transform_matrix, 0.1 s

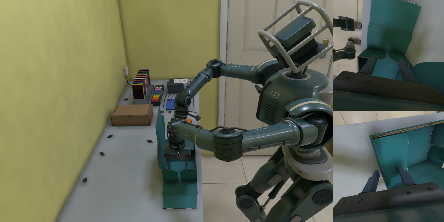R 511 -114 74, 17 30 -94, -6 95 30, 54. L 505 104 82, 3 -2 -100, 100 -1 3, 60. Base. Camera 446 1042 874, 8 -88 -48, -100 -6 -7
right matrix: -0.984 -0.058 0.169 0.511 -0.005 0.954 0.301 -0.114 -0.179 0.295 -0.939 0.074; gripper: 0.054
left matrix: 0.015 1.000 0.025 0.505 1.000 -0.015 -0.017 0.104 -0.016 0.026 -1.000 0.082; gripper: 0.060
base: 0.000 0.000 0.000

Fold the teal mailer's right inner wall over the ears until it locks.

right matrix: -0.957 -0.061 0.285 0.516 -0.008 0.983 0.182 -0.113 -0.291 0.172 -0.941 0.063; gripper: 0.051
left matrix: 0.017 1.000 0.008 0.505 1.000 -0.017 -0.012 0.106 -0.011 0.008 -1.000 0.074
